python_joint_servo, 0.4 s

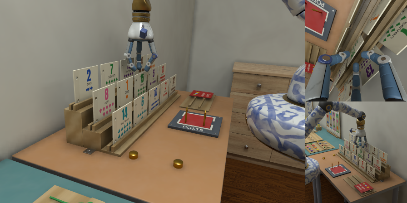R joints 8 38 14 81 -9 63 7, 596 5 175, 0 0 -100, 100 0 0, 32, tips 0 -26 147, 20 11 147, -20 11 147. Torso joints 498. Base. Camera 277 701 301, 34 -89 -31, -93 -37 5
arm.servo_j([0.145, 0.659, 0.238, 1.406, -0.165, 1.094, 0.121])
arm.gripper.move(0.032)
arm.move_thumb(0.000, -0.026, 0.147)
arm.move_index(0.020, 0.011, 0.147)
arm.move_middle(-0.020, 0.011, 0.147)
torso.move(0.498)
base.move(0.000, 0.000, 0.000)

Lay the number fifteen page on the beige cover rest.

arm.servo_j([0.147, 0.669, 0.235, 1.420, -0.167, 1.068, 0.120])
arm.gripper.move(0.020)
arm.move_thumb(0.000, -0.022, 0.146)
arm.move_index(0.014, 0.008, 0.146)
arm.move_middle(-0.014, 0.009, 0.146)
